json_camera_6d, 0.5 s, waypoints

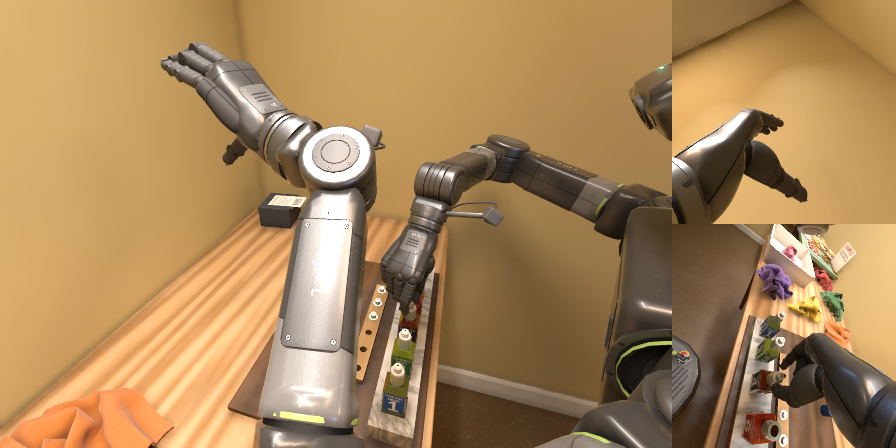R 137 144 616, 3 87 50, -62 41 -67, 13, tips 15 27 125, 15 67 126, 7 43 69, -10 40 63, -22 40 56. L -159 -143 435, -73 2 68, 29 92 28, 96, tips 15 12 123, 21 -106 124, 4 -106 125, -13 -107 122, -28 -104 102. Camera 574, -2 -87 -49
{"right": {"position": [0.137, 0.144, 0.616], "rotation": [0.787, 0.288, -0.546, -0.617, 0.410, -0.672], "gripper": 0.013, "thumb": [0.015, 0.027, 0.125], "index": [0.015, 0.067, 0.126], "middle": [0.007, 0.043, 0.069], "ring": [-0.010, 0.040, 0.063], "little": [-0.022, 0.040, 0.056]}, "left": {"position": [-0.159, -0.143, 0.435], "rotation": [0.618, -0.400, 0.676, 0.289, 0.916, 0.277], "gripper": 0.096, "thumb": [0.015, 0.012, 0.123], "index": [0.021, -0.106, 0.124], "middle": [0.004, -0.106, 0.125], "ring": [-0.013, -0.107, 0.122], "little": [-0.028, -0.104, 0.102]}}

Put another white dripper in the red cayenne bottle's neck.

{"right": {"position": [0.124, 0.122, 0.624], "rotation": [0.749, 0.310, -0.585, -0.662, 0.393, -0.638], "gripper": 0.012, "thumb": [0.015, 0.028, 0.125], "index": [0.015, 0.066, 0.126], "middle": [0.006, 0.043, 0.073], "ring": [-0.010, 0.040, 0.066], "little": [-0.021, 0.040, 0.059]}, "left": {"position": [-0.159, -0.143, 0.435], "rotation": [0.619, -0.400, 0.676, 0.289, 0.916, 0.277], "gripper": 0.096, "thumb": [0.015, 0.012, 0.123], "index": [0.021, -0.106, 0.124], "middle": [0.004, -0.106, 0.125], "ring": [-0.013, -0.107, 0.122], "little": [-0.028, -0.104, 0.102]}}
